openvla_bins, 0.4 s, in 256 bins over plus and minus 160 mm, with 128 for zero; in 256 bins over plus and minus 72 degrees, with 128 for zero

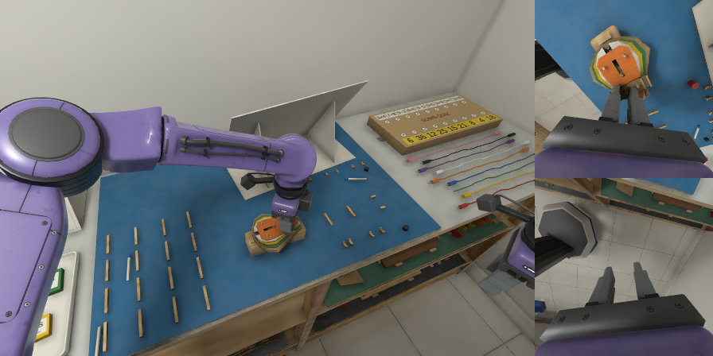R 419 184 484, 0 69 72, 71 -51 48, 35. L 47 106 625, 1 69 72, 32 -69 65, 18. Base. Camera 622, 0 -69 -72

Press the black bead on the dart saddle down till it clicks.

128 128 128 128 128 128 95 128 118 118 128 128 128 48 128 128 128
